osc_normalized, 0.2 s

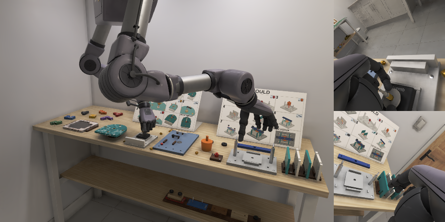R 359 -321 221, 13 3 -99, 96 26 14, 96, tips 15 -12 123, 26 105 124, 5 106 125, -16 106 122, -40 102 103. L 142 220 34, -4 0 -100, -1 100 0, 13, tips 15 -26 108, 22 -64 109, 5 -44 64, -12 -41 58, -27 -39 53. Base. Camera -191 -904 511, 36 89 -28, 93 -37 2

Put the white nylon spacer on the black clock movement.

[0.000, 0.000, 0.000, 0.000, 0.000, 0.000, -1.00, 0.000, 0.000, 0.000, 0.000, 0.000, 0.000, 0.000, 0.000, 0.000, 0.000, 0.000, 0.000, 0.000, 0.000, 0.000, -0.001, -0.001, -0.031, 0.000, 0.000, 0.000, 1.00, 0.000, 0.000, 0.000, 0.000, 0.000, 0.000, 0.000, 0.000, 0.000, 0.000, 0.000, 0.000, 0.000, 0.000, 0.000, 0.000, 0.000, 0.000]
